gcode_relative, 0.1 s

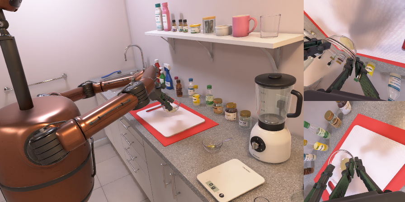R 739 129 103, 53 -8 -84, -57 -77 -29, 6. L 809 226 99, 54 -61 -59, 56 78 -29, 6. Camera 133 -1001 702, 37 84 -39, 88 -45 -14

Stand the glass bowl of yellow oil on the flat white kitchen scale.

T1 G91 G1 X-1.9 Y-11.2 Z6.4 A0.0 B0.0 C0.0 S0.1
T2 G91 G1 X-2.0 Y-11.6 Z6.4 A0.0 B0.0 C0.0 S0.0
